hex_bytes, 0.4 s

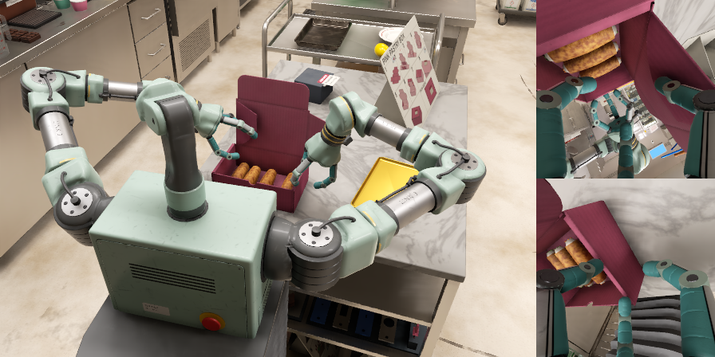R 101 780 980, -35 93 13, 16 19 -97, 57, tips 0 -39 146, 28 16 146, -33 18 144. L -67 723 1077, 81 59 4, -1 -5 100, 80, tips 0 48 146, 41 -24 147, -41 -24 147. Base. Camera 867, 0 62 78, 100 0 0

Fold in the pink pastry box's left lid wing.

8008008008008008009FA8007E480282B81580D7E281080D8008008008008008006C6800800800800800800800800800800800800
